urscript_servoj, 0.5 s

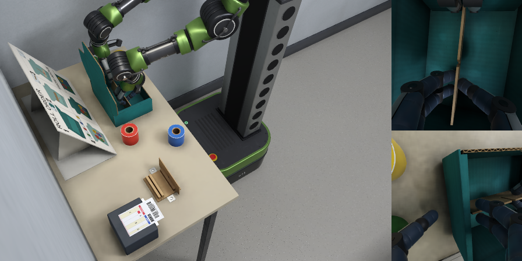R joints -13 18 62 -18 -84 -75, 555 -101 54, 0 36 -93, 0 93 36, 53, tips 0 -36 145, 12 35 147, -12 35 147. L joints -16 24 51 18 -98 9, 555 32 49, 23 -23 -95, -97 -2 -23, 0, tips 0 9 145, 12 -9 147, -12 -8 147. Torso joints 829. Base. Camera 879 905 1152, -35 -46 -82, -84 54 6
servoj([-0.2190, 0.3196, 1.0743, -0.3211, -1.4720, -1.3053]) # right
rq_move(147) # right
set_thumb([0.000, -0.036, 0.145]) # right
set_index([0.012, 0.035, 0.147]) # right
set_middle([-0.012, 0.035, 0.147]) # right
servoj([-0.2713, 0.4212, 0.8822, 0.3097, -1.7063, 0.1649]) # left
rq_move(254) # left
set_thumb([0.000, 0.009, 0.145]) # left
set_index([0.012, -0.009, 0.147]) # left
set_middle([-0.012, -0.008, 0.147]) # left
set_torso([0.829])
set_base([0.000, 0.000, 0.0000])

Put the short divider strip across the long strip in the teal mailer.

servoj([-0.2192, 0.3269, 1.0386, -0.3227, -1.4439, -1.2945]) # right
rq_move(148) # right
set_index([0.012, 0.035, 0.146]) # right
set_middle([-0.012, 0.035, 0.146]) # right
servoj([-0.2714, 0.4220, 0.8795, 0.3095, -1.7045, 0.1644]) # left
rq_move(222) # left
set_thumb([0.000, 0.017, 0.145]) # left
set_index([0.012, -0.017, 0.147]) # left
set_middle([-0.012, -0.016, 0.147]) # left
set_base([0.000, 0.000, -0.0002])
